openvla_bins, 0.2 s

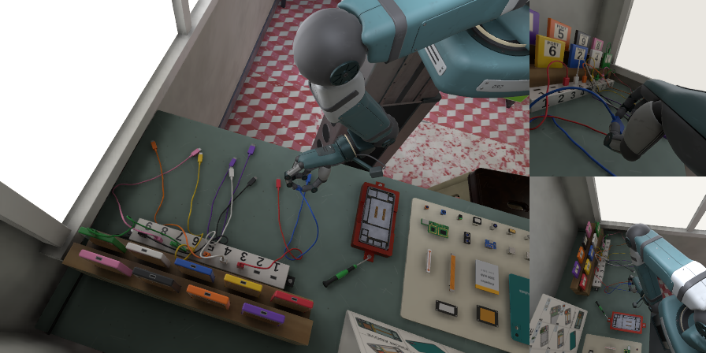R 78 33 812, -40 76 51, -91 -25 -34, 4, tips 19 33 106, 18 60 109, 7 45 64. Base. Camera 1599, 7 -45 -89

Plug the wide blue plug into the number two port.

122 137 120 101 130 131 0 128 128 128 128 128 128 128 128 128 128 128 128
